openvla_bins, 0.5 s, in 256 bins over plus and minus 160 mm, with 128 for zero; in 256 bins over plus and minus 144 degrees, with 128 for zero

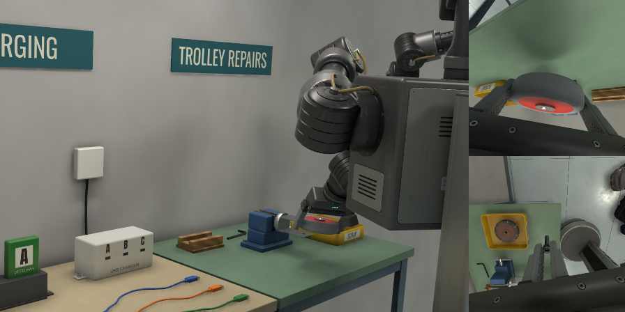R 453 -17 1800, -6 99 15, 87 12 -49, 12. L 209 175 1604, -25 68 69, -97 -12 -23, 99. Base. Camera 1352, 6 -99 -15

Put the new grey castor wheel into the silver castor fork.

128 128 128 128 128 128 0 130 146 136 129 126 125 207 128 128 128
